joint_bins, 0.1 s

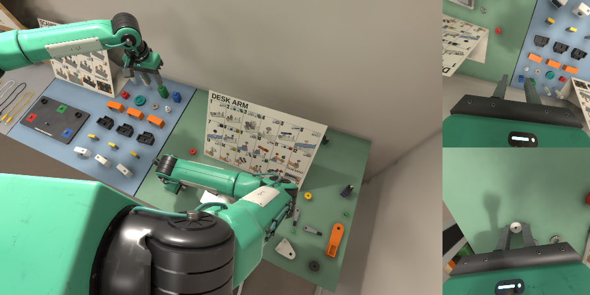R joints 28 22 -84 98 -149 80 7, 344 -32 12, 0 0 -100, 94 -33 0, 24. L joints 85 21 -97 86 -95 81 -125, 622 48 321, 0 0 -100, 19 98 0, 37. Torso joints 871. Base. Camera 89 -326 968, 41 15 -90, 11 -99 -11

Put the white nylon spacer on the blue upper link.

129 130 129 133 129 131 129 0 128 128 128 128 128 128 128 85 128 128 128 128
